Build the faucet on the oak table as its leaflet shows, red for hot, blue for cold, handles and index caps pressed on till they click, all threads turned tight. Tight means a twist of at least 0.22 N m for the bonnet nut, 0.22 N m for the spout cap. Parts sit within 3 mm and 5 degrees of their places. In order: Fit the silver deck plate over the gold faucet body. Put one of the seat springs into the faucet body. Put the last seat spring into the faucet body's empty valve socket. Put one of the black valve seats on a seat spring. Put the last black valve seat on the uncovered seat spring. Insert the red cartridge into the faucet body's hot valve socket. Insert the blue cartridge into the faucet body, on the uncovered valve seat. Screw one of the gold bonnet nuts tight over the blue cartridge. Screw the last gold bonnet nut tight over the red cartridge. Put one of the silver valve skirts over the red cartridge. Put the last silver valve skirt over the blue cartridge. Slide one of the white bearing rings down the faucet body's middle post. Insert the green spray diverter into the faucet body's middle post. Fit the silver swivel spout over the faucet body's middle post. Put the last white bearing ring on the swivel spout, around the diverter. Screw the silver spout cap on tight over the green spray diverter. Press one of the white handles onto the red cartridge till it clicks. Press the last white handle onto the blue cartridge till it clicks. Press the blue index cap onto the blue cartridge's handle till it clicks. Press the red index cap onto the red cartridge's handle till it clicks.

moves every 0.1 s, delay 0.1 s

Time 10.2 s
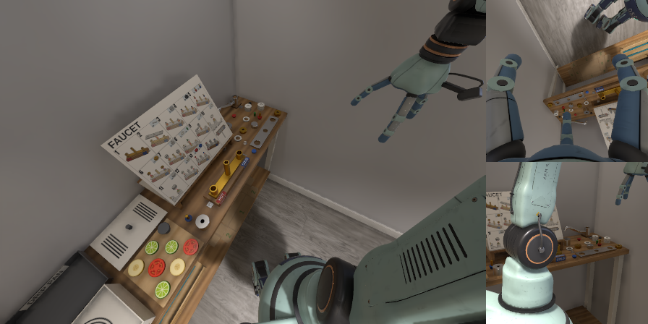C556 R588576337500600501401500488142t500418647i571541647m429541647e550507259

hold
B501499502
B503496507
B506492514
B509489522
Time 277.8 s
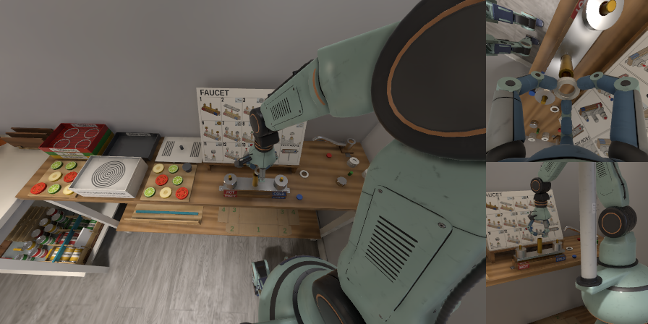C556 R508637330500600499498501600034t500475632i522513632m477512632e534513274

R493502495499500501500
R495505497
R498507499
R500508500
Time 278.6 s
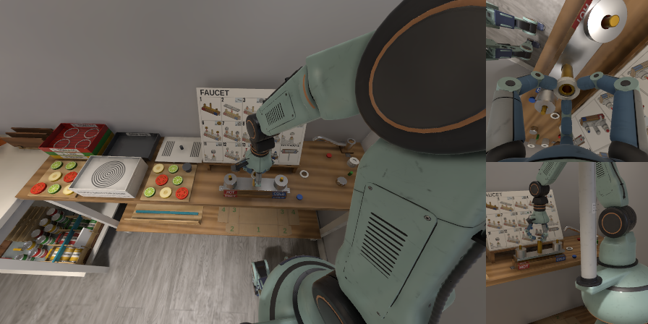C556 R506640329499600498498502600034t500475632i522513632m477512632e532514277

hold
R500502500
R500509500
R500518500
R500522500i497497498m504498498
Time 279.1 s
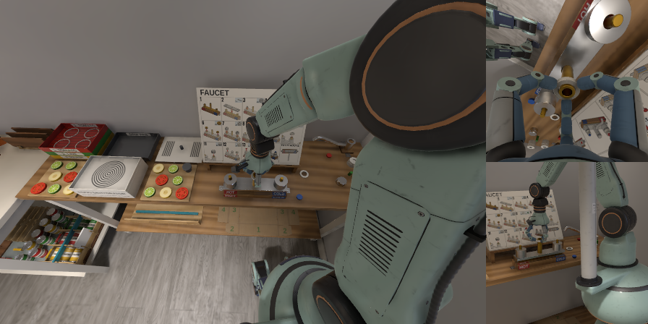C556 R506643329499600498498502600034t500475632i522513632m477512632e532515278

R500522500
R500521499
R501521499
R500519500
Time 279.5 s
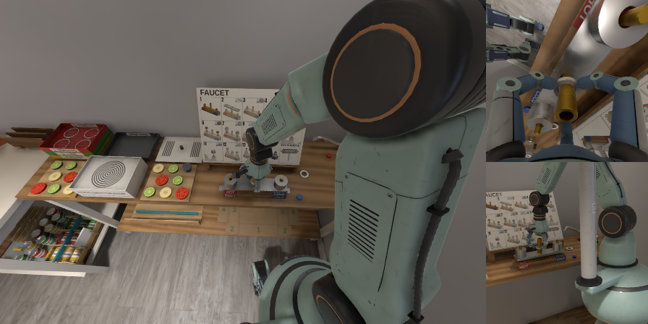C556 R506653329499600498498502600034t500475632i522512632m478512632e529519284

R500515500
R500508500
hold
hold
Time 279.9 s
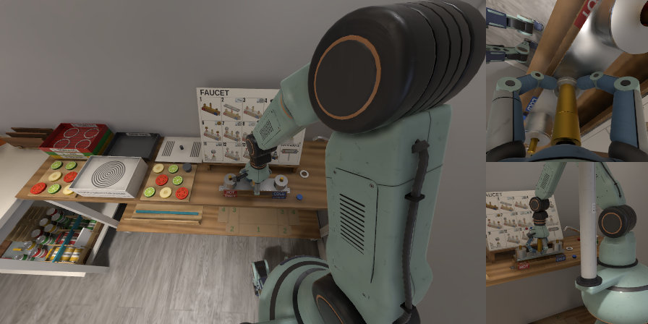C556 R506658329499600498498502600034t500475632i522512632m478512631e527522289

Rt500501499i498499499m501499499
Rt500500501i499500500m500499500
Rt500498500i502501500m498501500
Rt500496500i504502500m496502500
Rt500493501i506503502m494504503
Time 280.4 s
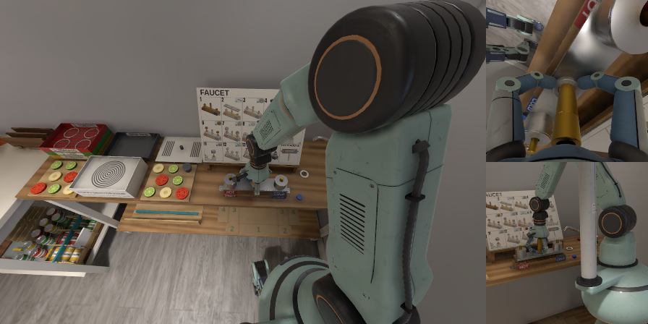C556 R506658329499600498498502600037t500473633i523513632m477513632e527522289

Ri507504502m494504503
Ri506504502m494504503
Ri505503502m494504503
R500501500i504503502m494504503
